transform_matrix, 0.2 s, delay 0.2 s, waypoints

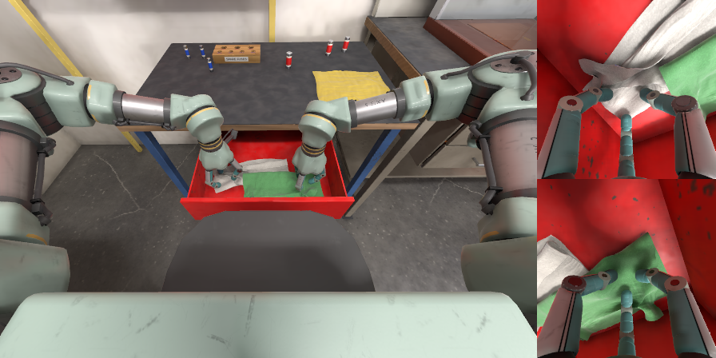R 444 -121 678, 1 0 -100, -87 -50 -1, 30, tips 0 -23 146, 20 12 146, -20 12 146. L 457 141 683, 0 -1 -100, 0 -100 1, 44, tips 0 30 147, 26 -15 146, -26 -16 147. Base. Head 0 55. Camera 106 -8 1185, 56 0 -83, 0 -100 -1
right matrix: 0.501 -0.866 0.006 0.444 -0.866 -0.501 0.000 -0.121 0.003 -0.005 -1.000 0.678; gripper: 0.030; thumb: 0.000 -0.023 0.146; index: 0.020 0.012 0.146; middle: -0.020 0.012 0.146
left matrix: 1.000 0.000 0.002 0.457 0.000 -1.000 -0.005 0.141 0.002 0.005 -1.000 0.683; gripper: 0.044; thumb: 0.000 0.030 0.147; index: 0.026 -0.015 0.146; middle: -0.026 -0.016 0.147
base: 0.000 0.000 0.000
head: -0.002 0.961

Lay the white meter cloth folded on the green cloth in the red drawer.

right matrix: 0.500 -0.866 -0.001 0.444 -0.866 -0.500 -0.001 -0.121 0.000 0.002 -1.000 0.677; index: 0.020 0.011 0.146; middle: -0.020 0.011 0.146
left matrix: 1.000 0.000 0.002 0.457 0.000 -1.000 -0.005 0.141 0.002 0.005 -1.000 0.677; gripper: 0.046; thumb: 0.000 0.031 0.147; index: 0.026 -0.016 0.146; middle: -0.027 -0.016 0.147
base: -0.001 0.000 0.000
